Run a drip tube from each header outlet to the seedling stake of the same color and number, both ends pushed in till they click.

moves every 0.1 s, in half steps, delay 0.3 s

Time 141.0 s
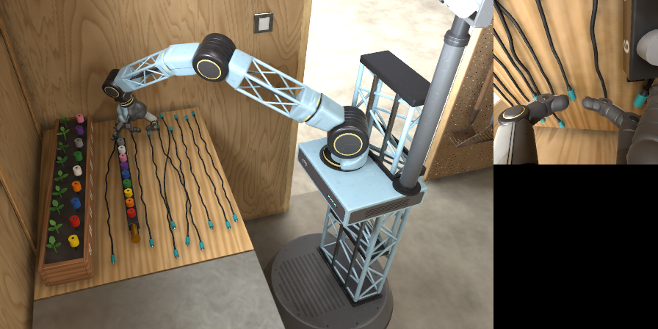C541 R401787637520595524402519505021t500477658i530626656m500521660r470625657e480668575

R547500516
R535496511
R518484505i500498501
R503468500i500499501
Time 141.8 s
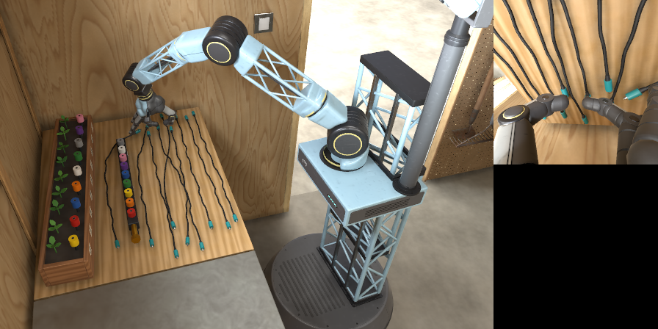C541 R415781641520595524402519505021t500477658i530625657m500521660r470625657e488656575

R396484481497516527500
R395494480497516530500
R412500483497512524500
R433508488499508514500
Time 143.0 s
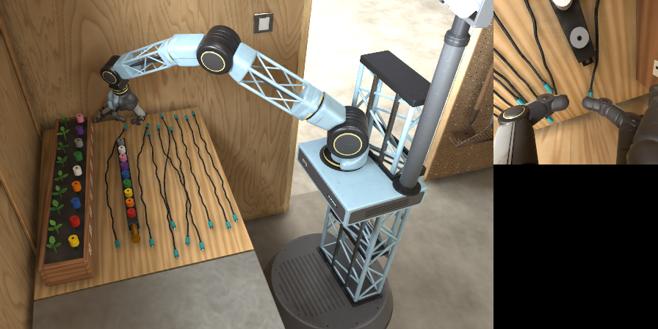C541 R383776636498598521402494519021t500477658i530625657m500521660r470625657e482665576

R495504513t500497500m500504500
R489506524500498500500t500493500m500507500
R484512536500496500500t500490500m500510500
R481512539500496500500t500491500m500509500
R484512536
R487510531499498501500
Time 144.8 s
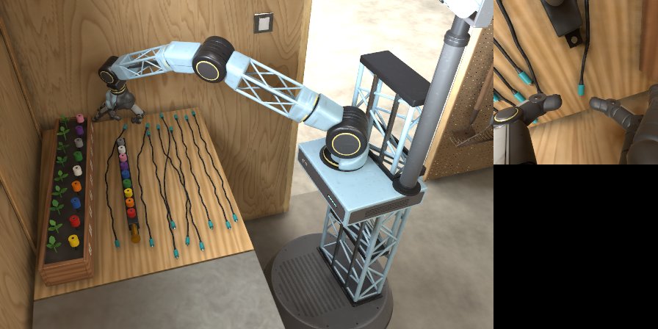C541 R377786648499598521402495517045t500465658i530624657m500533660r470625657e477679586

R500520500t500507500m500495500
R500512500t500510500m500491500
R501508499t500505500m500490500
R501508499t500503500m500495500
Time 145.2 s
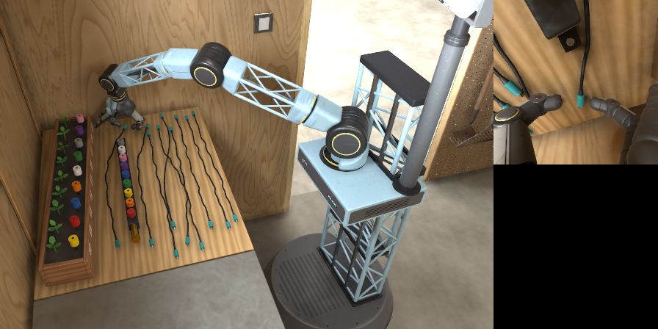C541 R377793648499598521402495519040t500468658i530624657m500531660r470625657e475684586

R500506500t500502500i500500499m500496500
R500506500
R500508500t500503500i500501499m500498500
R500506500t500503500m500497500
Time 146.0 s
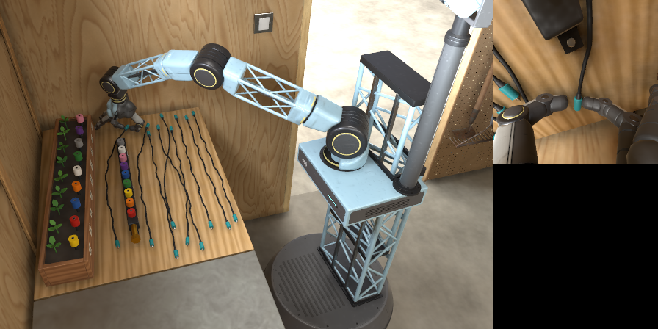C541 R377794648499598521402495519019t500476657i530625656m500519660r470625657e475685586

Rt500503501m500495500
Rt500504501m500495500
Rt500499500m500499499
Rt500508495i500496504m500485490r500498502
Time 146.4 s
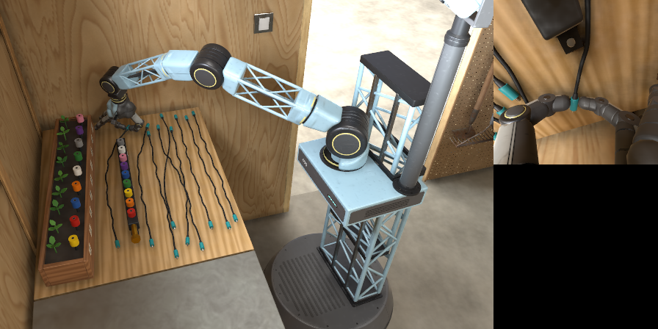C541 R377794648499598521402495519011t500480657i530625657m500514660r470625657e475685586

Rt500517489i500493506m500472479r500494505
Rt500523485i500493506m500465471r500492507
Ri500492506m500467473r500492506
Rt500524485i500492506m500465472r500492506
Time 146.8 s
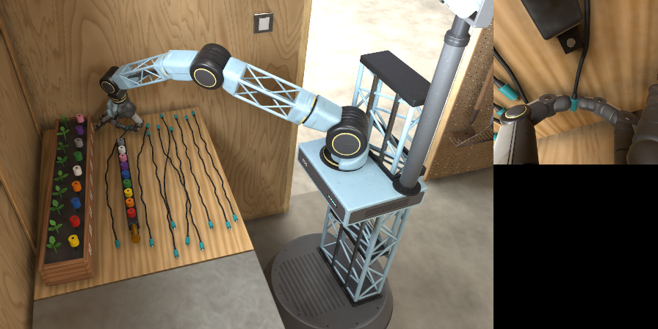C541 R377795648499598521402495519007t500481656i530623658m500511659r470624658e475685586

Rr500492506
Ri500492506r500492505
Rr500492505
R501496499
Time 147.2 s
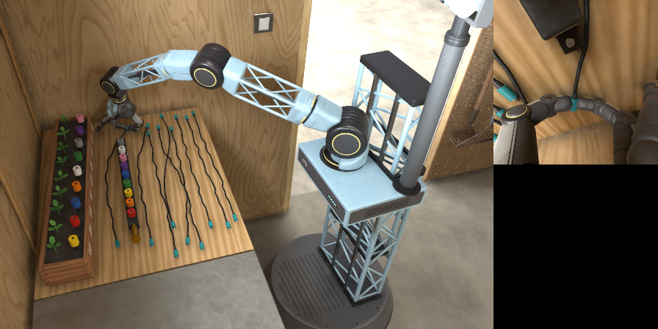C541 R377795648498598521402494519005t500483656i530618662m500511659r470613667e475684586

R501486499i500492506r500493504
R501466499
R504450496500502500500t500522486i500492505m500466473r500495503
R521440481501512507500t500519488i500492505m500469478r500494503
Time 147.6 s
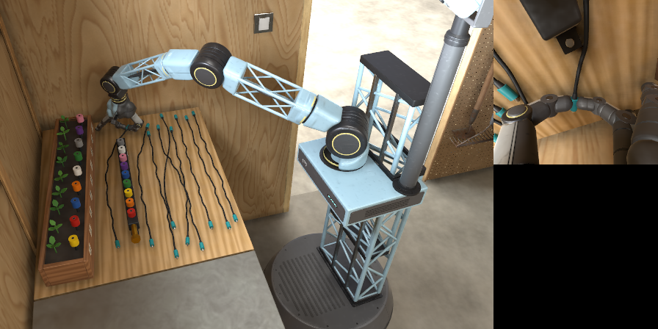C541 R377793648498598521402494519004t500483657i530614666m500511659r470604672e475683586

R538442465501522513500t500516490i500492505m500474482r500493503
R546452453499528517500t500513493i500492505m500478487e539402442
R545468451499532520500t500514492i500493504m500476485
R532482455499532523500t500517490i500497501m500473481r500498500
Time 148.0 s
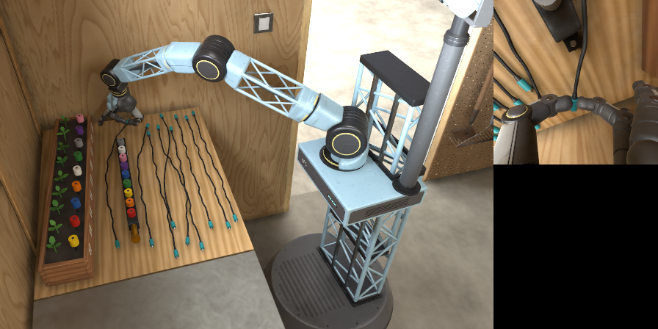C541 R380783644495598521404489526005t500483657i530604672m500511659r470596676e480670581

R520482460499530525500t500519488m500470477r500499500
R504482466499526525500t500521486m500467474
R492484467497526527500t500523484i500498501m500464470r500501499
R484486468497524527500i500497501r500502499
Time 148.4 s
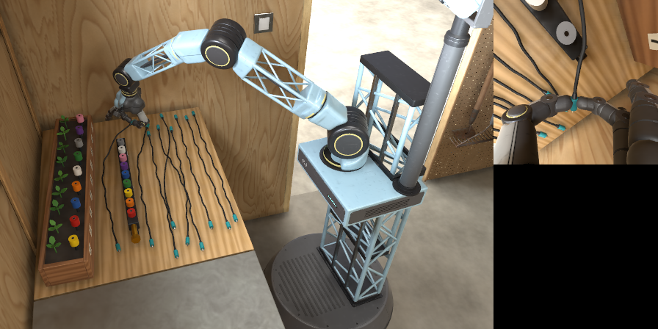C541 R387777635483596523416474547005t500483657i530598675m500511660r470592677e488654570

R484484471497524530500
R484484471497524530500i500498501
R487486471496524531500
R489490470496522531500
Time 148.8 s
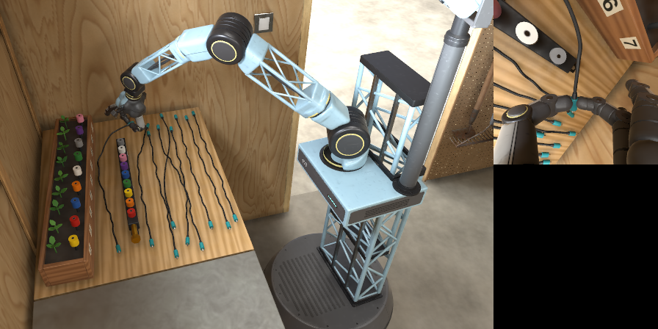C541 R385774629471592525430462560004t500483657i530596676m500510659r470594676e491649565

R493490474494522529500t500522485i500498500m500466473
R493492474493522531500i500499500
R493494474491522532500t500523484m500464471
R494492476490520534500
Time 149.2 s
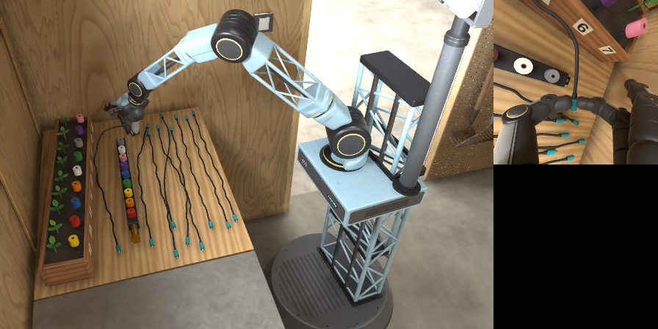C541 R382771623455585528451450572004t500483657i530595676m500510659r470594676e494645559

R494492476490518534500t500522485m500466473r500499500
R494492478490516534500t500519487i500496502m500470477r500496502
R494492478489516532500t500516490i500492503m500474482r500491503
R496492484487514533500t500513492m500478486r500492503
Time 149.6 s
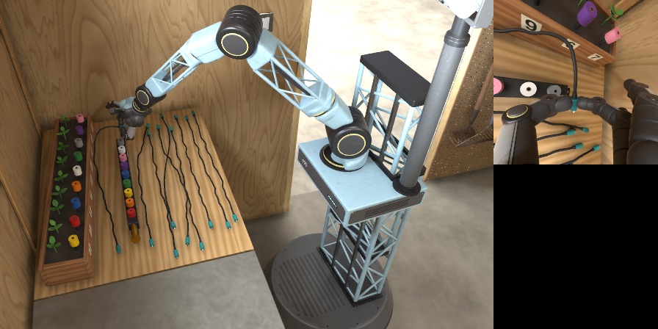C541 R380769617439573532478447582004t500483657i530594676m500510660r470594676e499640559

R498492486487514533500t500511494i500498501m500482489r500498501
R502494490486512535500t500512493i500503499m500480488r500504499
R502496487486510535500t500515491i500505498m500477484r500506498
R503498492483508535500t500517489i500505498m500473481r500505498
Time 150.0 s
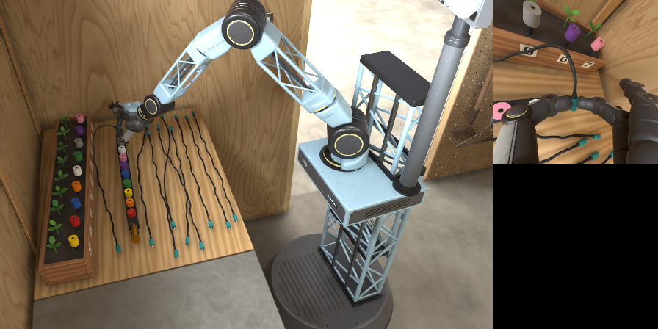C541 R379768614429562533498450587005t500482657i530587679m500510660r470586679e501638567

R502498493481506536500t500519487m500470477
R503498494481506536500t500522485m500467473r500502499
R503500497481504536500t500524483m500465470r500502499e489528550
R503498500483500535500i500501499
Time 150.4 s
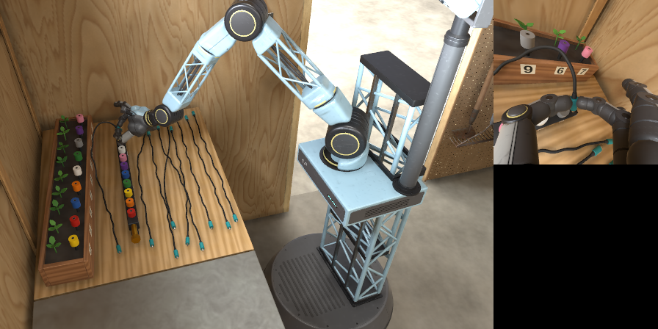C541 R379766611417544533517464592005t500482657i530593677m500510660r470592677e503640583

R507502502483498535500t500523483
R507504505481498536500
R505512506482498533500
R500524506485498528500
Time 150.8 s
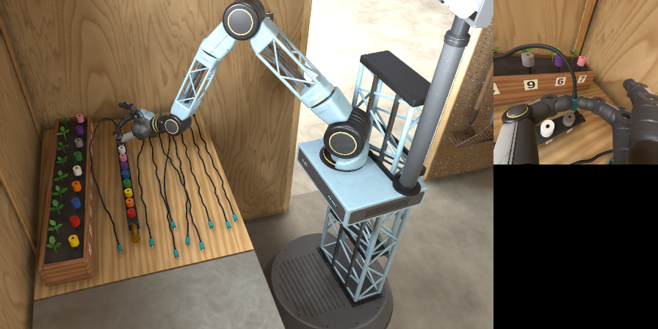C541 R380765611408526530526482595004t500483657i530594676m500510660r470594676e501646593

R493532507489498521500
R490530504495498513500
R493520504t500522484m500466472
R499510501t500519487i500496502m500469477r500496502
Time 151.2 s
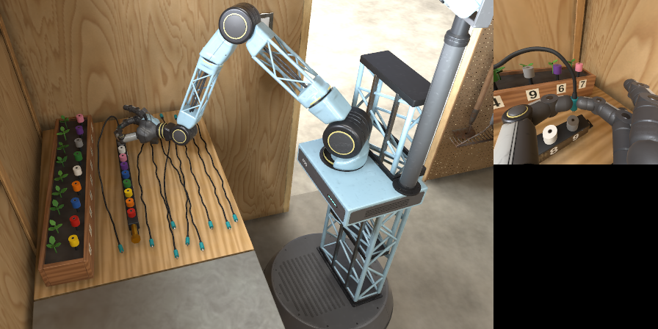C541 R380768612404511527527498596004t500483657i530594676m500510660r470594676e496657603

Rt500516489i500492503m500474481r500491503
R500502500499500501500t500513492i500492503m500478486
Rt500510494i500498501m500482489r500498501
R501500501500500500500i500503499r500504499
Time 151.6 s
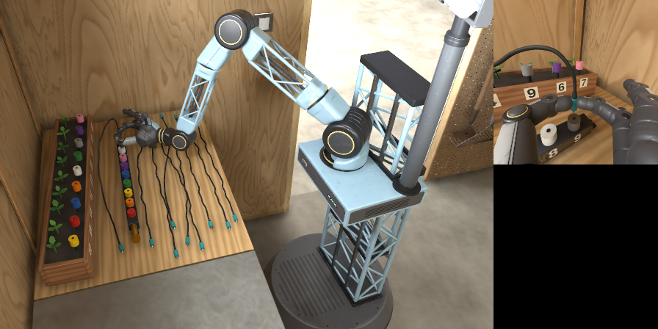C541 R379771612404509526526499596004t500483657i530591678m500510660r470590678e494660604

Rt500511493i500505498r500505498
Ri500505498r500504498
hold
R501506501i500503499r500503499
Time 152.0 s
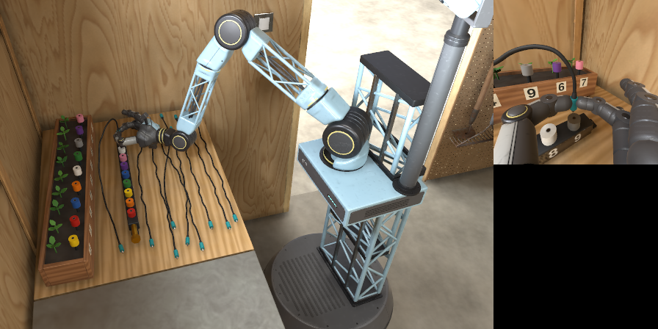C541 R379771612404509526526500596005t500482657i530590678m500510660r470590678e494660604

R501514504501500499500
R501518504
R500516503
R500512500
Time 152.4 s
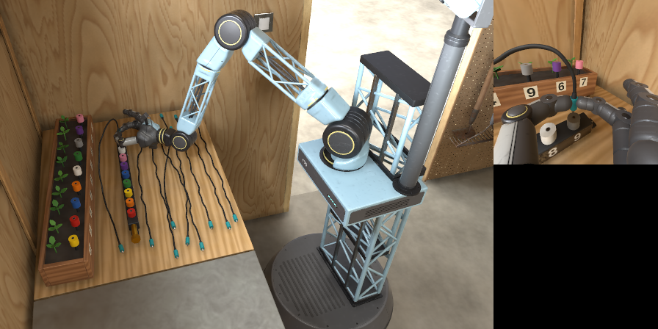C541 R379772613404509526526499596005t500482657i530594677m500510660r470594676e494661605

R500512500
R499512499499500499500
R499514499
R500512500t500513492m500480487
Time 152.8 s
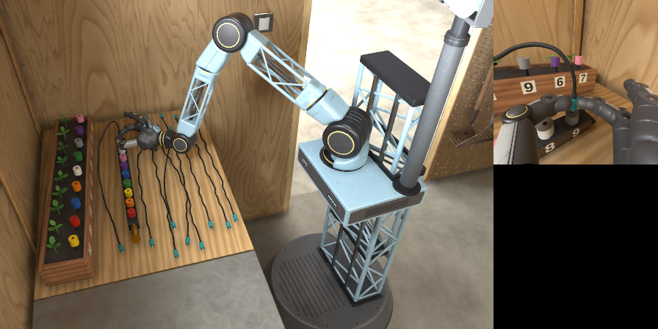C541 R379775613404509526526499596005t500482657i530594677m500510660r470594676e492664605

Rt500516490m500476483
Rt500518488m500473480
Rt500520486m500469476
Rt500523484m500466472
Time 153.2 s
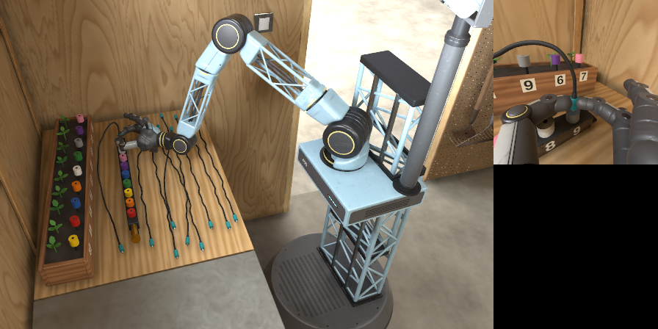C541 R379776613404510526526499596005t500482657i530594677m500510660r470594676e492664605

R500508500t500524483m500465470
R500514500
R501520501
R501526501
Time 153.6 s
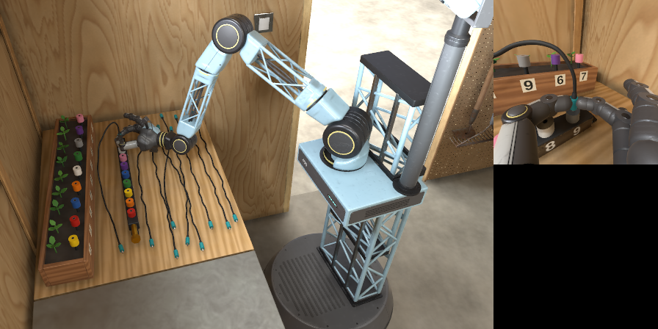C541 R378776613404510526526499596005t500482657i530594677m500510660r470594676e492665605

R501532501
R501528501
hold
R503514500
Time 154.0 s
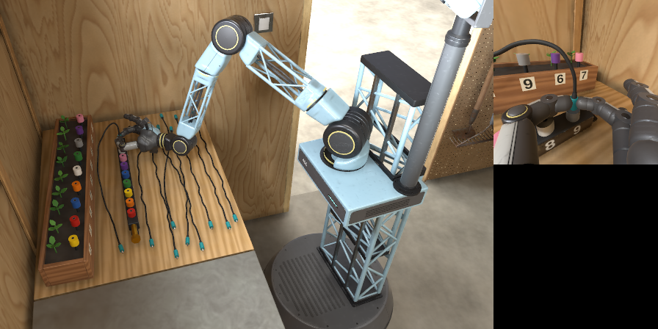C541 R378778613404509526526499596004t500483657i530594677m500510660r470594676e491666606

R503504500
R503498500
R501494501
hold
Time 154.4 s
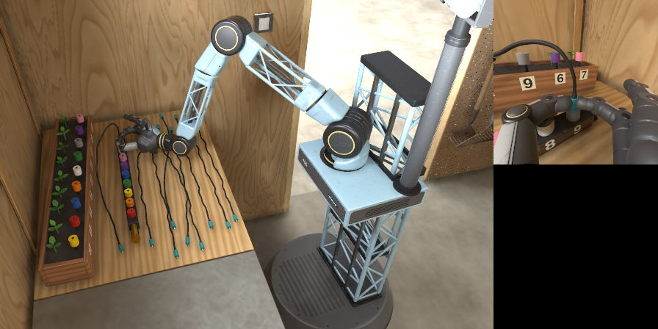C541 R378778613404510526527499596004t500483657i530594677m500510660r470594676e491666606

hold
hold
Rt500514492m500478485
Rt500501499m500497499
Rt500499500m500499500
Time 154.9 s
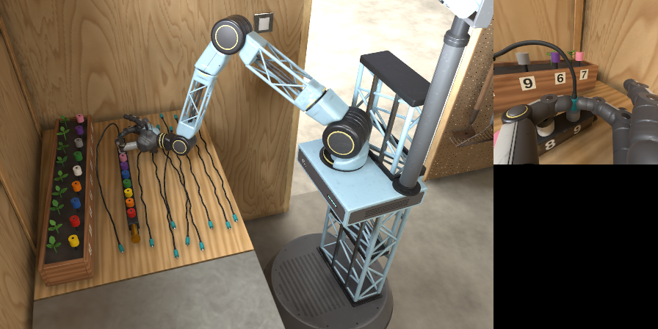C541 R378778613404510526526499596004t500483657i530594677m500510660r470594676e492665605

R501496501m500501500
Rt500500499
Rt500500499m500501499
Rt500496499m500504499
Rt500494500i500515492m500510500r500514493
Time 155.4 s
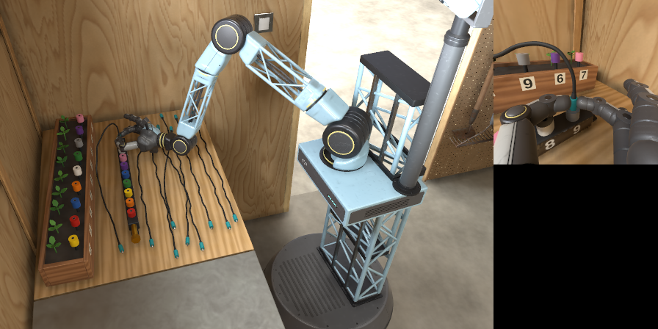C541 R379777613404510526526499596008t500480658i530594677m500512661r470594676e492665605

R500500500t500494500i500520489m500508500r500520489
Rt500498501i500520488r500522486
Rt500501501i500516488m500501500r500516489
Rt500503501i500511491r500511492
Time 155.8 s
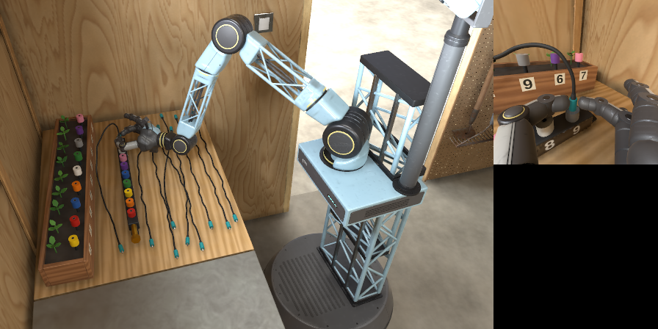C541 R379777613404510526527499596015t500477657i530597675m500516660r470597675e492665606

R506500497t500502500i500508494m500501500r500506495
R517500495t500501500
R532488490499500496500r500502498
R543466488498500486500r500504497
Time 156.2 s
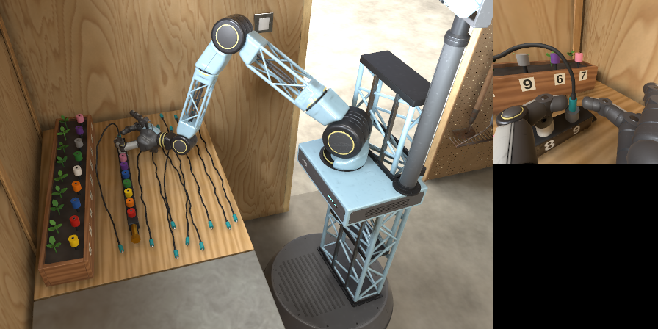C541 R379777613404510526527499596021t500476658i530620660m500520660r470622660e492665606

R547444487494500476500e566402480
R543430488491500470500r500502498e592390491
R537428490490500466500e602392493
R534430490490500466500e597398473
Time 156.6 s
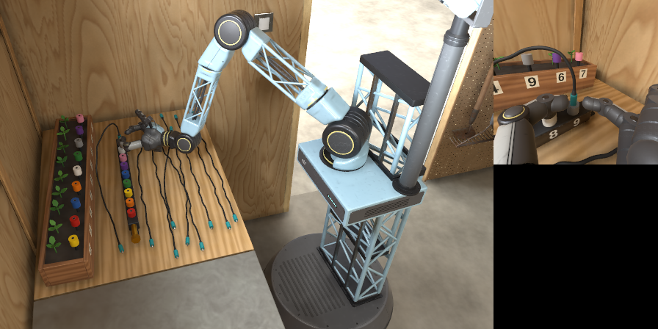C541 R386773611405516526526499596021t500477658i530625657m500521660r470623658e500653603

R533432489490500466500e587406450
R532434490492500464500
R532436490490500463500
R524454476482500465500
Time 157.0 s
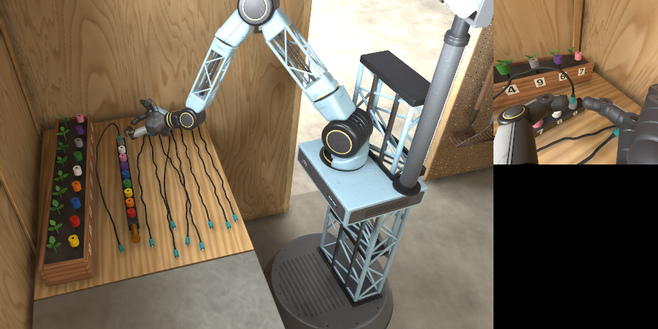C541 R394759609411539525527499596021t500477658i530624657m500521660r470625657e519632598

R511482452472500472500
R500516438466504477500
R495534429466506480500
R494538419467506482500
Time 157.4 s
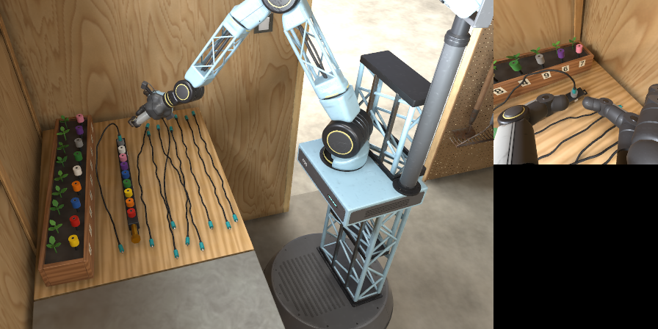C541 R400748605424561519527503596021t500477658i530624657m500521660r470625657e531620586

R494532413468506480500
R497526416471506480500
R496518422478506482500
R500514432482508484500
